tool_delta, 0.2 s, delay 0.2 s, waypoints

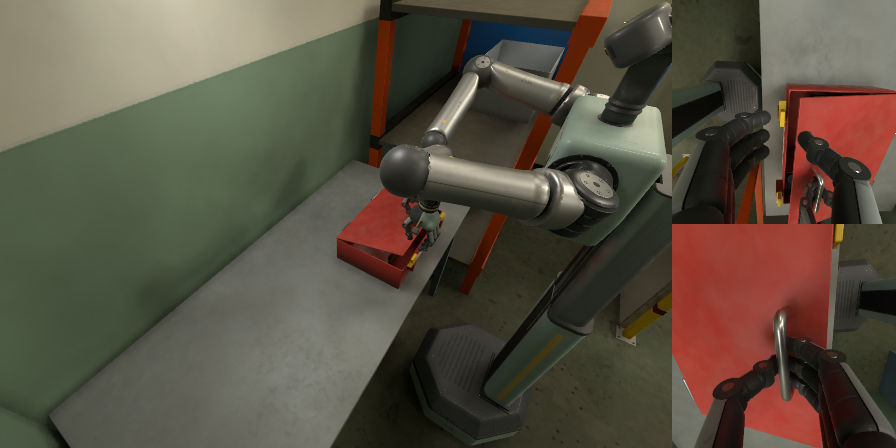R 292 805 902, -2 100 2, 82 2 -57, 0, tips 0 -9 144, 23 4 147, 0 4 146, -23 5 146. L 265 755 723, -4 100 4, -80 -5 60, 32, tips 0 25 145, 23 -24 146, 0 -24 147, -23 -24 147. Base. Camera 1016, -1 69 73, 100 1 0

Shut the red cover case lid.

R499510519505500500500t500510495i500497499m500494497r500498499 L500498526503500500501t500500500i500500500m500500500r500500500 B501500500
